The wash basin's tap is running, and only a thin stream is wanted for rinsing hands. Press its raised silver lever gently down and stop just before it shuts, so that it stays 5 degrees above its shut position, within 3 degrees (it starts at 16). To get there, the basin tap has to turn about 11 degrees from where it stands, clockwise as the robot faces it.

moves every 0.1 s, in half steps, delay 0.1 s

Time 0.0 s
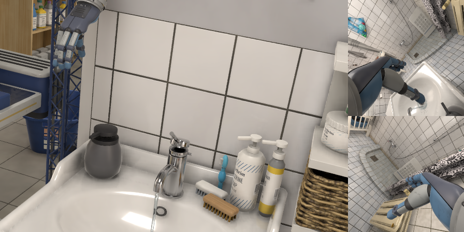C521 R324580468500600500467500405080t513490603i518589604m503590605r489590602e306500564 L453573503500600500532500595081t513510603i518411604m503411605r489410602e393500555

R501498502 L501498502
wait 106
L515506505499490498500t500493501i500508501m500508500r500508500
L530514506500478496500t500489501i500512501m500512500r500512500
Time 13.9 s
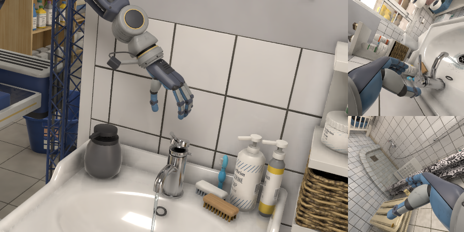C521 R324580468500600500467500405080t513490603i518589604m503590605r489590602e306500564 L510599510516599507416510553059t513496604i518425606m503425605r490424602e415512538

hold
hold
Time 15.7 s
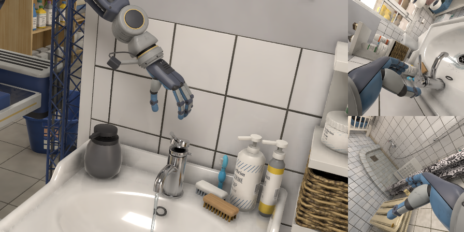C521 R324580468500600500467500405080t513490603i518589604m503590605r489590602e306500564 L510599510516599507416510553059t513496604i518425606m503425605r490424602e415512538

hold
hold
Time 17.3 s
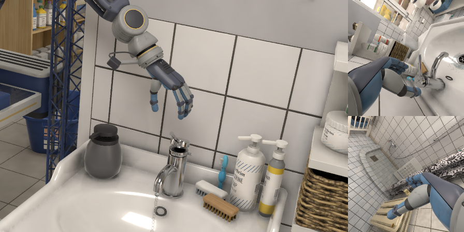C521 R324580468500600500467500405080t513490603i518589604m503590605r489590602e306500564 L510599510516599507416510553059t513496604i518425606m503425605r490424602e415512538

hold
hold
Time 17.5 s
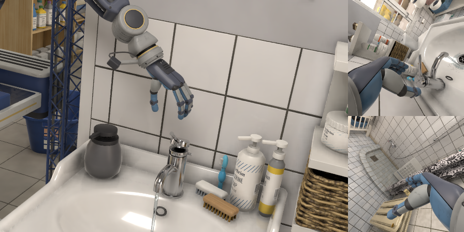C521 R324580468500600500467500405080t513490603i518589604m503590605r489590602e306500564 L510599510516599507416510553059t513496604i518425606m503425605r490424602e415512538

hold
hold
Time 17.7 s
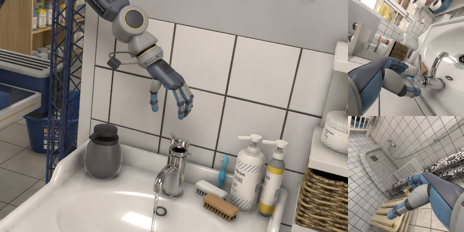C521 R324580468500600500467500405080t513490603i518589604m503590605r489590602e306500564 L510599510516599507416510553059t513496604i518425606m503425605r490424602e415512538

L497504497
L492510490
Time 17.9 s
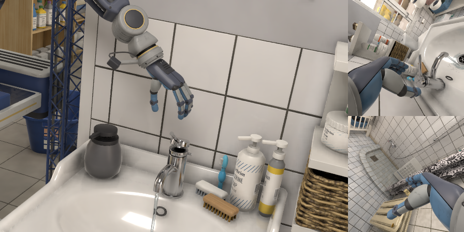C521 R324580468500600500467500405080t513490603i518589604m503590605r489590602e306500564 L510599510516599507416510553059t513496604i518425606m503425605r490424602e415512538

L490514485
L489518481
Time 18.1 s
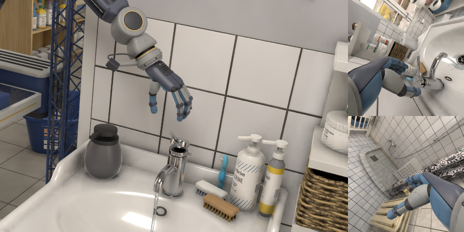C521 R324580468500600500467500405080t513490603i518589604m503590605r489590602e306500564 L509600508516599507416510553059t513496604i518425606m503425605r490424602e415512538

L490520480
L492520484
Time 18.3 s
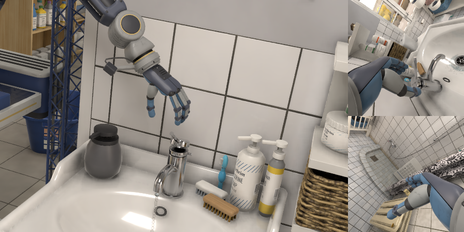C521 R324580468500600500467500405080t513490603i518589604m503590605r489590602e306500564 L507603505516599507416510553059t513496604i518425606m503425605r490424602e416513537

L493516488
L495512493
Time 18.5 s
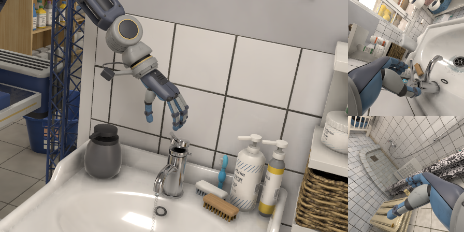C521 R324580468500600500467500405080t513490603i518589604m503590605r489590602e306500564 L507605503515599507416510553059t513496604i518425606m503425605r490424602e417514537

L498510494i500499500
L498510494
